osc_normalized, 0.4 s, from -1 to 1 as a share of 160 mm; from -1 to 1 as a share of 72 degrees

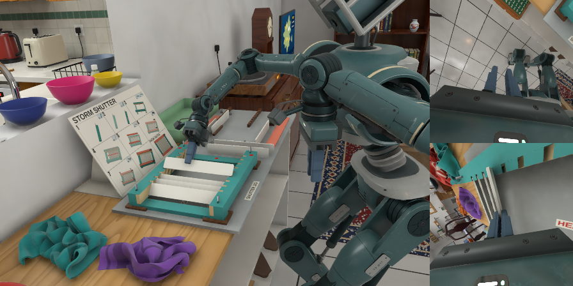R 520 -125 87, 29 65 -70, -29 -64 -71, 4. L 255 330 253, 0 0 -100, -8 -100 0, 18. Base. Camera 490 992 616, -5 -92 -39, -100 7 -5

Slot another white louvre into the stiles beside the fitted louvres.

[0.029, 0.059, -0.068, 0.000, 0.000, 0.000, 1.00, 0.000, 0.000, 0.000, 0.000, 0.000, 0.000, 0.68, 0.000, 0.000, 0.000]
